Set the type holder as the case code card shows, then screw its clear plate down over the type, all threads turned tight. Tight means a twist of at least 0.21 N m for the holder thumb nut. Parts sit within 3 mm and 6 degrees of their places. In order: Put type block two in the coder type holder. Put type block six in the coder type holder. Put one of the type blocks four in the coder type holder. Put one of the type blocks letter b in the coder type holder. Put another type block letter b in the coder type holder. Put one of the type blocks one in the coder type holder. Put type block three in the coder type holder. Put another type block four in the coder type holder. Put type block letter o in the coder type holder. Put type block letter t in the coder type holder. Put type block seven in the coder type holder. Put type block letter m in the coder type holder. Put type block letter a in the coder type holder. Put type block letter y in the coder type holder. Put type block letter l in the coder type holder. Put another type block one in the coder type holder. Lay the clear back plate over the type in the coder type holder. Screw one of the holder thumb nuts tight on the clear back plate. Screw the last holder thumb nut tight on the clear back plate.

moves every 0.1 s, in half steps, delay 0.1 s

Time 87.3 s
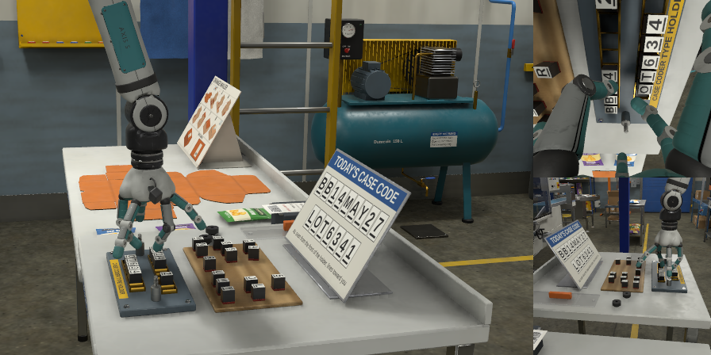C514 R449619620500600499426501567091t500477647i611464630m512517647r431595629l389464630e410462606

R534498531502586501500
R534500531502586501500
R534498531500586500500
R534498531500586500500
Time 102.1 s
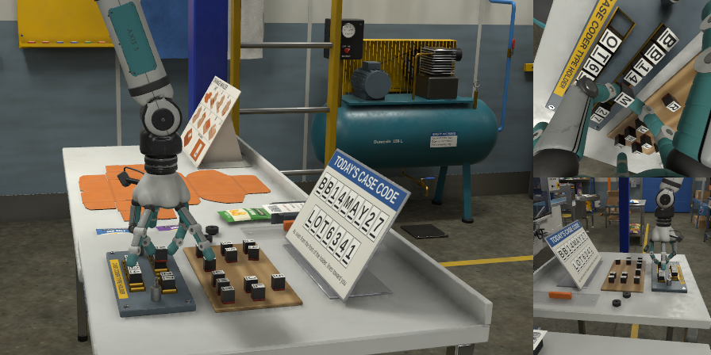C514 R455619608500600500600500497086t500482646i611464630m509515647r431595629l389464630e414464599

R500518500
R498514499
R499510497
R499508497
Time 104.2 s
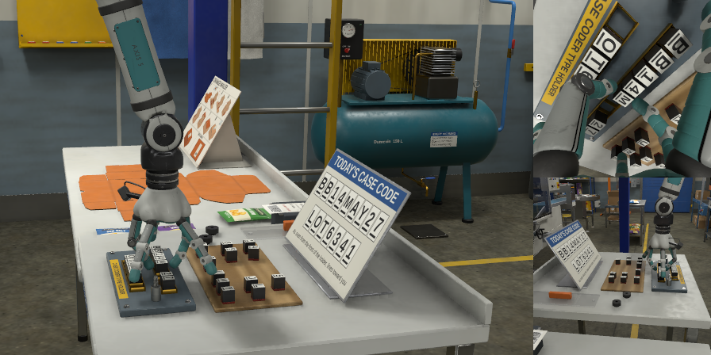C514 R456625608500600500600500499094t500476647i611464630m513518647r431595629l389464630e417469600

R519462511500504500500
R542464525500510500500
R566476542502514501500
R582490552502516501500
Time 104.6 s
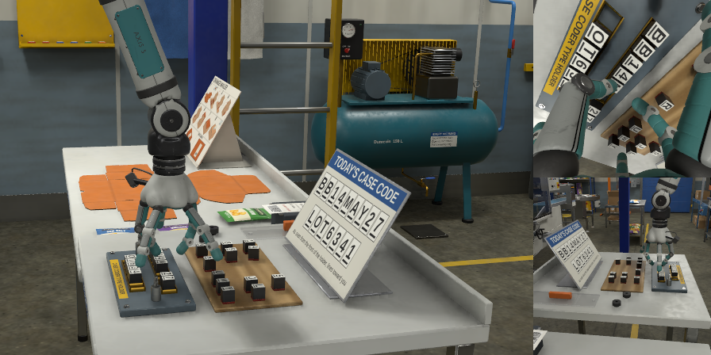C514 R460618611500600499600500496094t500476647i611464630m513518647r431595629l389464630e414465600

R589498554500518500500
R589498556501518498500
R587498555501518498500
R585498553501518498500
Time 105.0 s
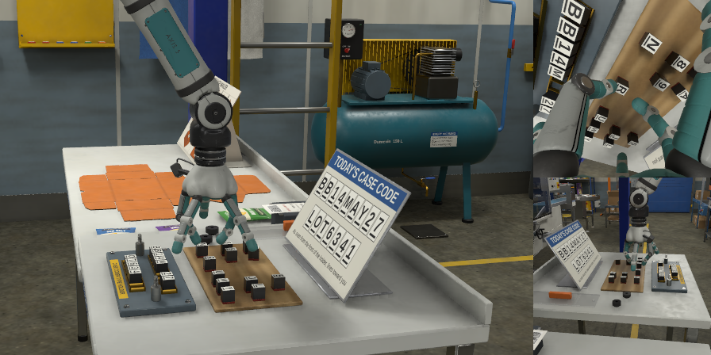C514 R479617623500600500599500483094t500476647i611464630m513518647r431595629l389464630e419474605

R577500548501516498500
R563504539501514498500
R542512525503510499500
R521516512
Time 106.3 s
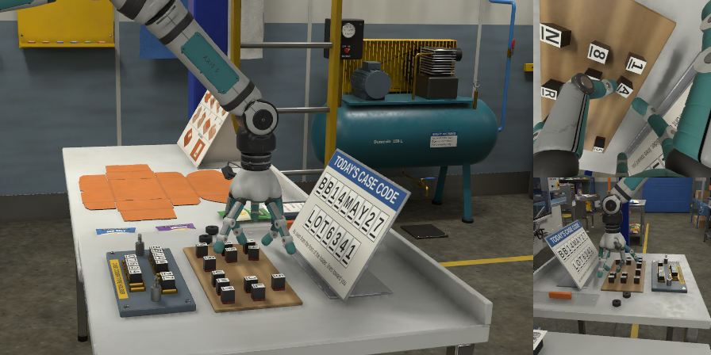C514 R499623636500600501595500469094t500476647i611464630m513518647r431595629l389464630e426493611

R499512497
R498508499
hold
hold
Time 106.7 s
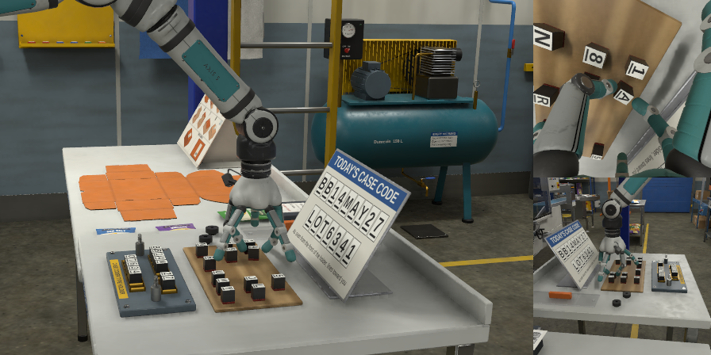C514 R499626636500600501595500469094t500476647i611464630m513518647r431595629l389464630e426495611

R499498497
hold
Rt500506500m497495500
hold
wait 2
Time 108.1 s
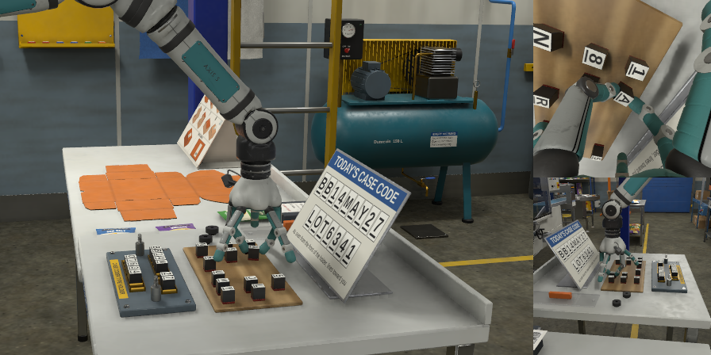C514 R499627636500600501595500469086t500481646i611464630m509514647r431595629l389464630e426496611

R499482497
R495464496
R482454485498498499500
R464456470498494499500
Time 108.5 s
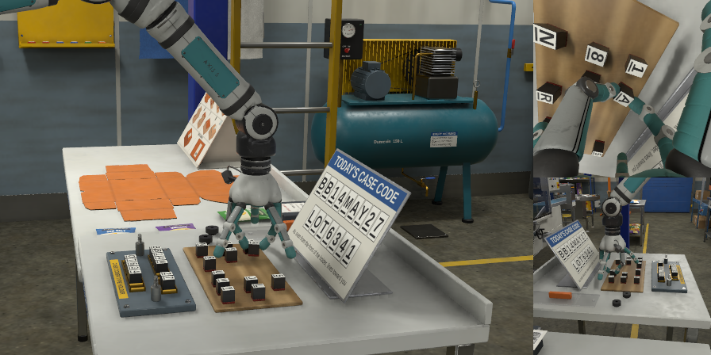C514 R499623636500600501595500469086t500481646i611464630m509514647r431595629l389464630e425493611

R442468453500490500500
R422486437499486502500
R412496431499484502500
R412498431500484500500
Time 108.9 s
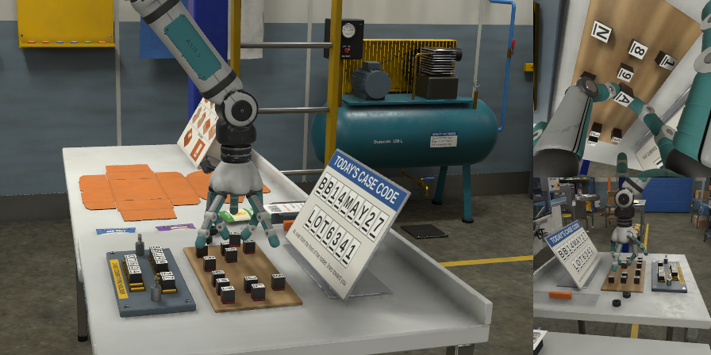C514 R487617627501600500597499476086t500481646i611464630m509514647r431595629l389464630e421478607

R412498431500484500500
R414498432499486502500
R422500439499486502500
R434502447499488502500
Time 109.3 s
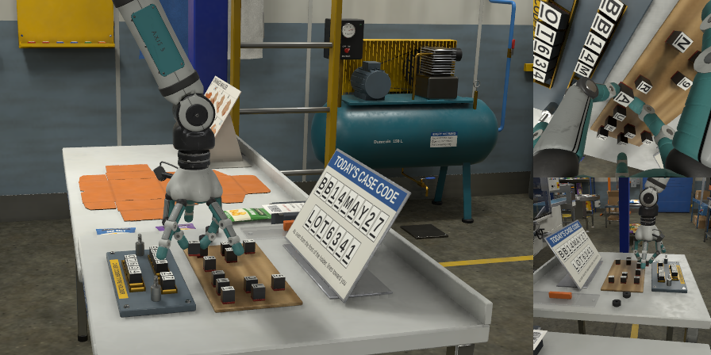C514 R468617612501600500599499488086t500481646i611464630m509514647r431595629l389464630e416467600

R452502462499492502500
R471504475500496500500
R486504487498498499500
R494500494
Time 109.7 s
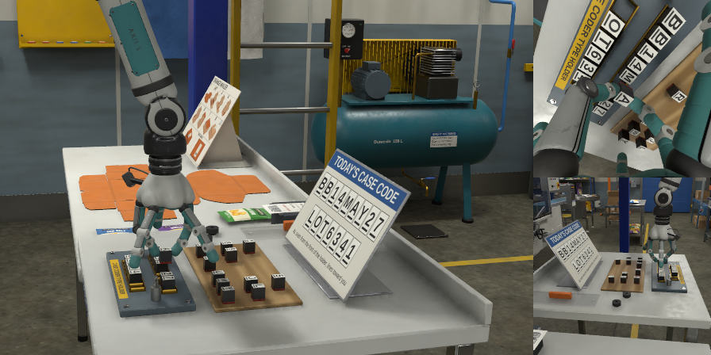C514 R457618604500600500600500495086t500481646i611464630m509514647r431595629l389464630e414463596

hold
R498498499
R498500499
R500510500500498500500
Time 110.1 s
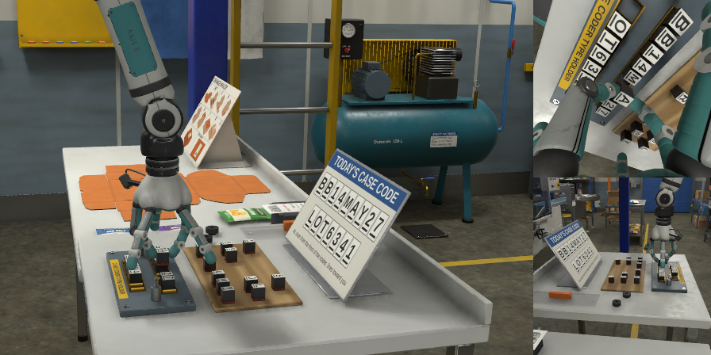C514 R457618603500600499600500495086t500481646i611464630m509514647r431595629l389464630e414463596

R501518498
R501520498
R501518498
R498514499
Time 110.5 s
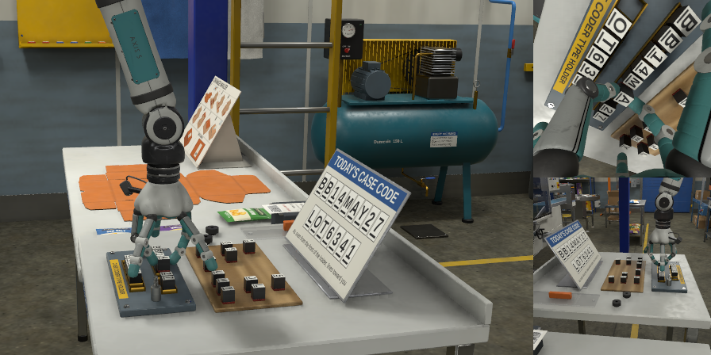C514 R457622603500600499600500496086t500481646i611464630m509514647r431595629l389464630e415466596

R498510499
R498508499
R499506497
R499504497
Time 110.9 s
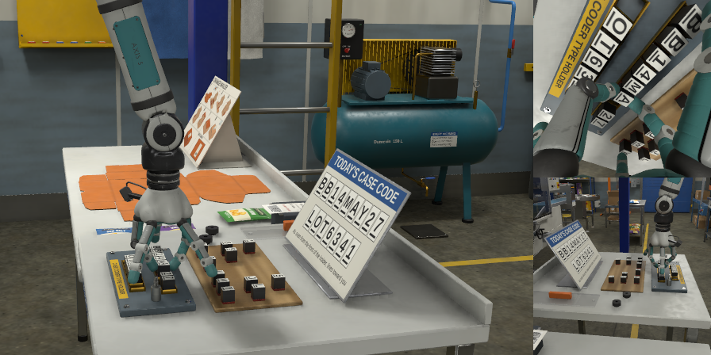C514 R457624603500600499600500496086t500481646i611464630m509514647r431595629l389464630e417468597

hold
R498500499
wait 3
Rt500489500m504506500
Rt500489498
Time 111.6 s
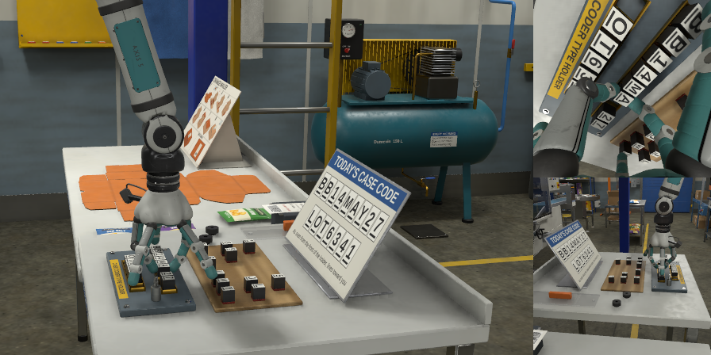C514 R457625603500600499600500496086t500481646i611464630m509514647r431595629l389464630e417468597

Rt500490497m504506500
Rt500498500m502503500
Rt500503502m501500500
Rt500504502m500499500
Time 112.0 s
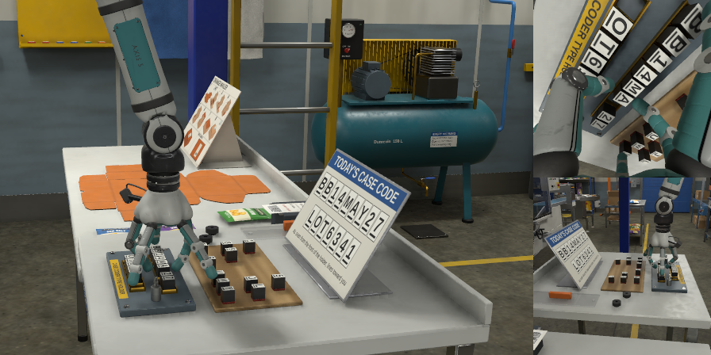C514 R457625603500600499600500496098t500471644i611464630m513519647r431595629l389464630e417468597

Rt500504501
hold
hold
hold
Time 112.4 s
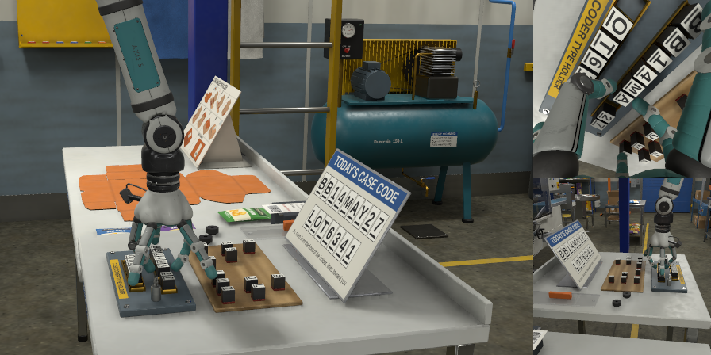C514 R457625603500600499600500496094t500476647i611464630m513518646r431595629l389464630e417468597

R499484497
R501470496502500501500
R521468482
R542474464
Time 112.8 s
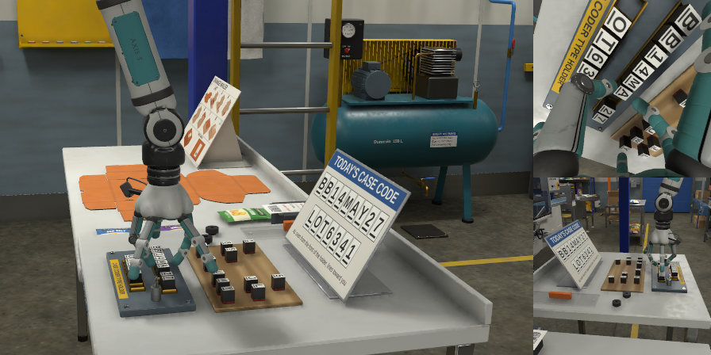C514 R458621603500600500600500496094t500476647i611464630m513518646r431595629l389464630e416466596

R561486451
R573494443500502500500
R579498438
R576498440500502500500
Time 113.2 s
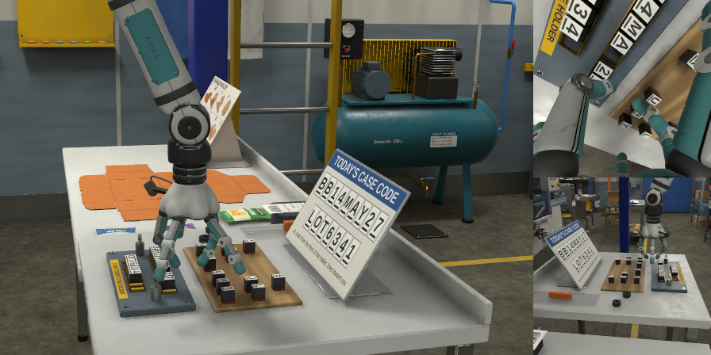C514 R472619592500600500600500495094t500476647i611464630m513518646r431595629l389464630e418468590

R567498447500502500500
R556500456
R538506469501502498500
R521508482
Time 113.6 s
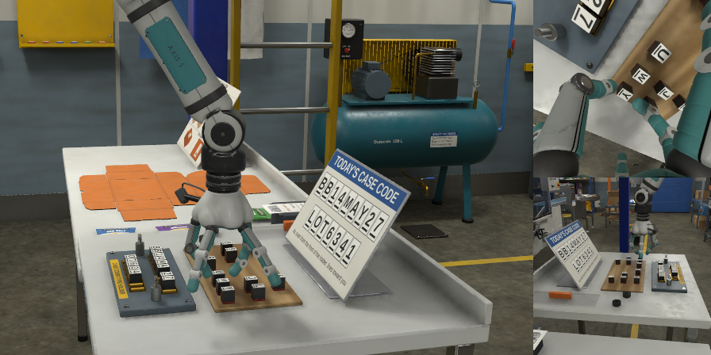C514 R486619581499600500600501494094t500476647i611464630m513518646r431595629l389464630e423475583

R509504493
R501500498
hold
hold
hold
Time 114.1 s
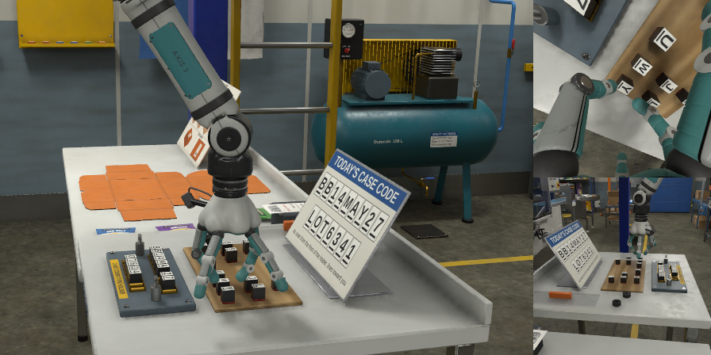C514 R488620580500600501600500493094t500476647i611464630m513518646r431595629l389464630e424478581

hold
hold
R497498501
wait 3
R500512500
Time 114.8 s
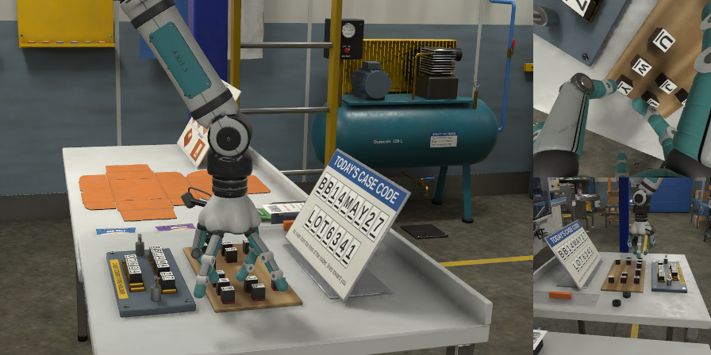C514 R488620580500600501600500493094t500476647i611464630m513518646r431595629l389464630e424478581

R499524502
R499526502
R500518500
R496512499
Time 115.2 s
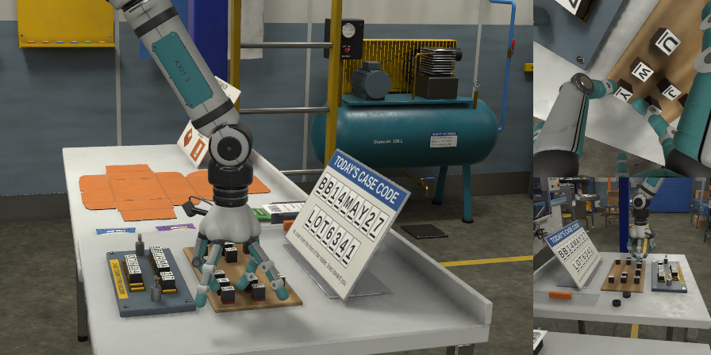C514 R488625580500600501600500493094t500476647i611464630m513518646r431595629l389464630e425481582

R496508499
R498504499
hold
hold
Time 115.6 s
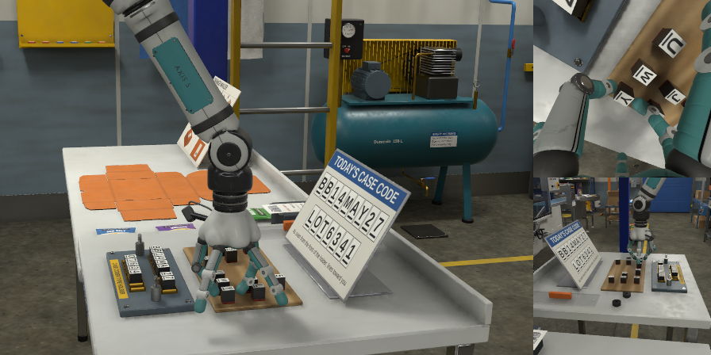C514 R488627580500600501600500493094t500476647i611464630m513518646r431595629l389464630e426482582

hold
Rt500506500m496495500
hold
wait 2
Rt500503500m498496500
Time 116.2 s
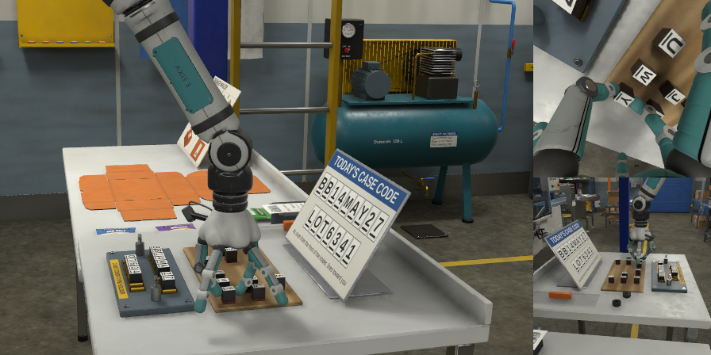C514 R488627580500600501600500493088t500481647i611464630m510515647r431595629l389464630e426483582

Rt500504499m498495499
Rt500504498m497493498
Rt500505497m497493496
Rt500505496m497492495
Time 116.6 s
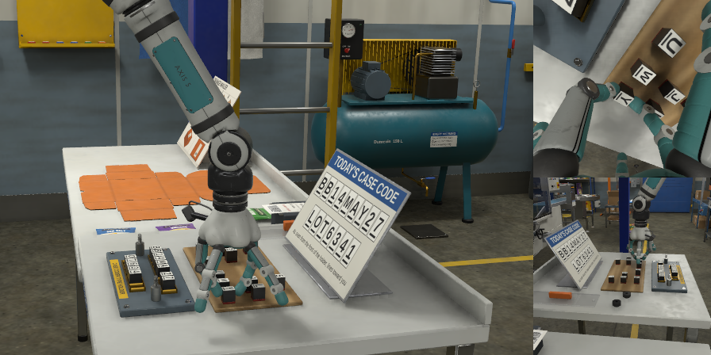C514 R488627580500600501600500493087t500481647i611464630m510514648r431595629l389464630e426482582

Rm497493495
hold
hold
R498484499
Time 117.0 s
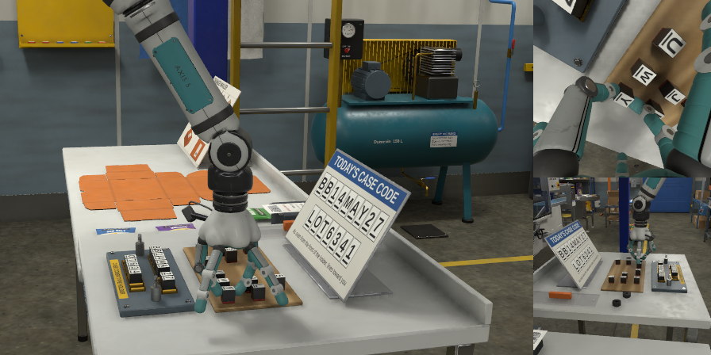C514 R488627580500600501600500493086t500482646i611464630m510514647r431595629l389464630e426483582

R496468501
R487456506
R471454515
R447468530
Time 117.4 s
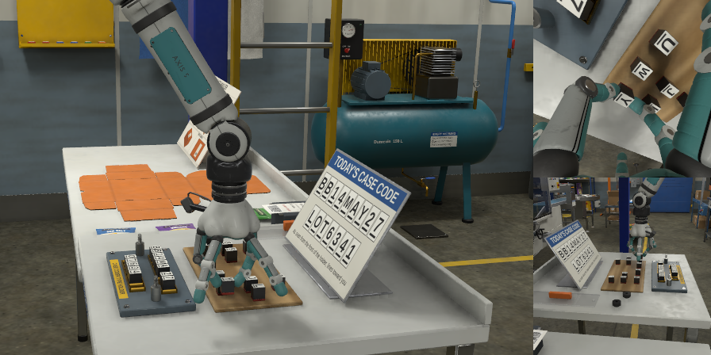C514 R487621581500600501600500493086t500482646i611464630m510514647r431595629l389464630e424478582

R428484543497498501500
R419494550
R419498550500500500500
R426500542
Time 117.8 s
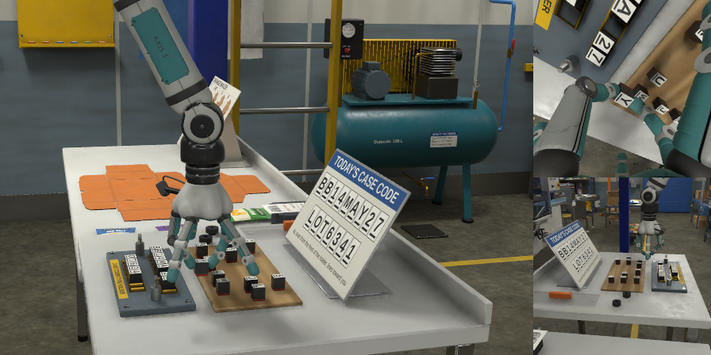C514 R473617589500600499600500494086t500482646i611464630m510514647r431595629l389464630e418468587

R437500535
R454504524
R471504515
R485502506
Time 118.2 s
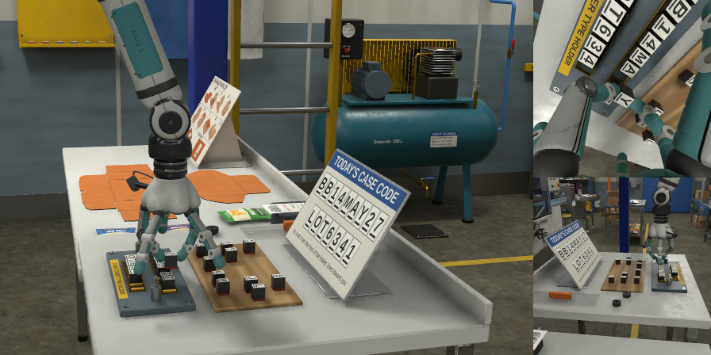C514 R460618597500600500600500494086t500482646i611464630m510514647r431595629l389464630e415464592

hold
R498500499
hold
hold
hold
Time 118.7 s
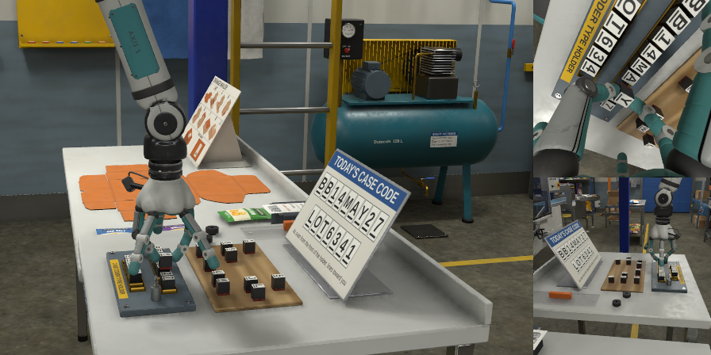C514 R459618599500600500600500494086t500482646i611464630m510514647r431595629l389464630e415464593

R499508497
R497520497
R497522497
R499518497
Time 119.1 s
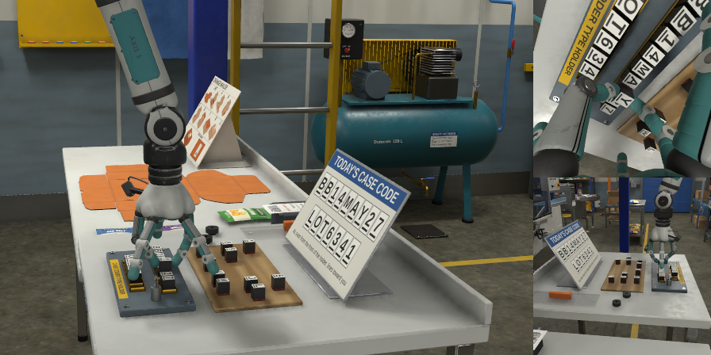C514 R458621598500600500600500494086t500482646i611464630m510514647r431595629l389464630e416465593

R500514500
R500510500
R498508499
R497506497
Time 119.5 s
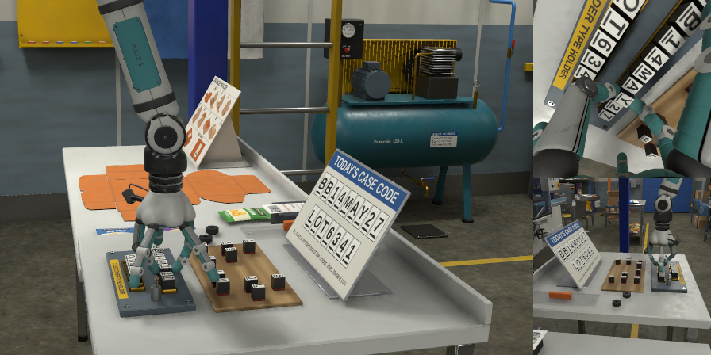C514 R458624598500600500600500494086t500482646i611464630m509514646r431595629l389464630e418468593

R499506497
hold
R498500499
hold
